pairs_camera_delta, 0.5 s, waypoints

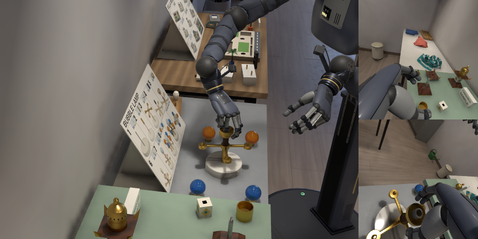R 162 33 1606, -2 85 53, 61 43 -66, 60, tips 15 9 125, 24 84 125, 7 84 126, -10 40 66, -22 39 59. L 311 2 1324, -79 55 27, -6 -51 86, 64, tips 15 -7 125, 24 -86 125, 6 -86 125, -10 -40 66, -21 -39 60. Camera 1864, 2 -84 -54

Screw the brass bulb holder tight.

R: position x=+0 y=+1 z=+0 rotation rx=-0.1 ry=+0.3 rz=+0.4 grip=-11 thumb thumb_x=+0 thumb_y=+5 thumb_z=+0 index index_x=+0 index_y=-5 index_z=+0 middle middle_x=+0 middle_y=-5 middle_z=+0 ring ring_x=+0 ring_y=+0 ring_z=+0 little little_x=+0 little_y=+0 little_z=+0 | L: position x=+1 y=+1 z=-1 rotation rx=+0.0 ry=+0.2 rz=+0.1 grip=-1 thumb thumb_x=+0 thumb_y=+0 thumb_z=+0 index index_x=+0 index_y=+0 index_z=+0 middle middle_x=+0 middle_y=+0 middle_z=+0 ring ring_x=+0 ring_y=+0 ring_z=+1 little little_x=+0 little_y=+0 little_z=+0
